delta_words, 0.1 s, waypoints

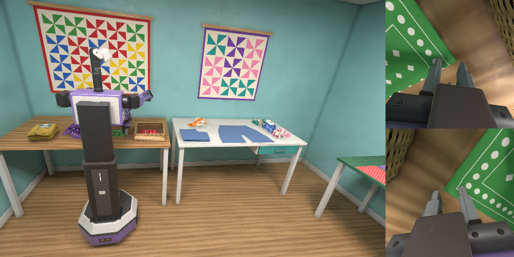R -638 841 1860, -2 100 -7, -56 -6 -83, 33. L -610 842 1703, -5 100 6, 83 8 -56, 30. Base. Camera 881, 4 39 92, 100 -9 0

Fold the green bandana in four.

R right 1 down 16 tipaway 1 tipleft 1 L right 1 down 16 tipnear 1 B500500500
